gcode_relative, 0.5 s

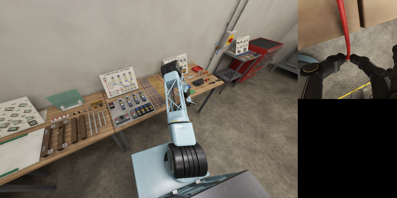R 611 -492 831, -6 -31 -95, -10 -94 32, 6, tips 0 -15 175, 30 105 172, 0 14 178, -30 108 170. Base. Head -17 49. Camera 15 180 1835, 63 -20 -75, -30 -96 0

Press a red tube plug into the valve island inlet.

G91 G1 X-4.6 Y-2.5 Z53.1 A5.5 B1.0 C5.9 S0.0
M100 (index) 0.0 -4.8 2.2
M100 (ring) 0.0 -7.2 3.3
